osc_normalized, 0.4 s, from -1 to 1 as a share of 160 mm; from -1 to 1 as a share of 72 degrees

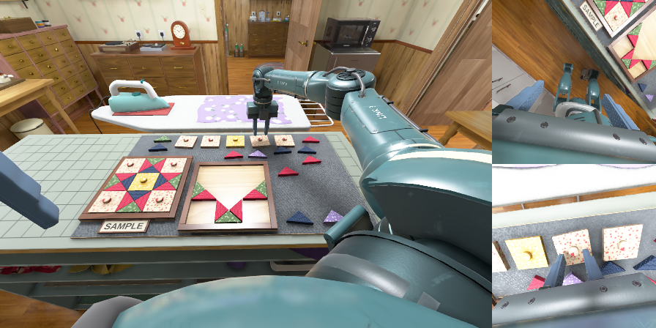R 577 -458 61, 0 0 -100, -47 -88 0, 33. L 269 106 332, 0 0 -100, 0 -100 0, 110. Base. Head -35 43. Camera 97 -48 469, 60 -42 -68, -58 -82 0

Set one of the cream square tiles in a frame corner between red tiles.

[0.000, -0.001, -0.050, 0.000, 0.000, 0.000, 0.39, 0.000, 0.000, 0.000, 0.000, 0.000, 0.000, -1.00, 0.000, 0.000, 0.000, 0.000, 0.000]
